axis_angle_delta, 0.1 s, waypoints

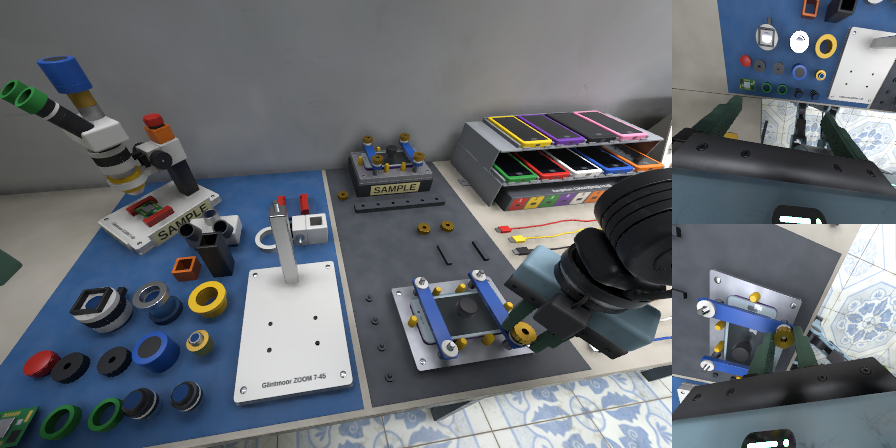R 355 -266 62, 0 1 -100, -79 -61 -1, 27. L 334 300 264, 1 1 -100, 0 -100 -1, 110. Base. Camera 223 -2 412, 71 -2 -71, -3 -100 0

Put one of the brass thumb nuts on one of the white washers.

right position: 0.0 -0.1 -0.3; rotation: 0.00 0.00 -1.00 35.7; gripper: 1.4
left position: 0.1 0.0 0.0; rotation: -0.64 0.77 0.01 0.7
base: 0.0 0.0 0.0
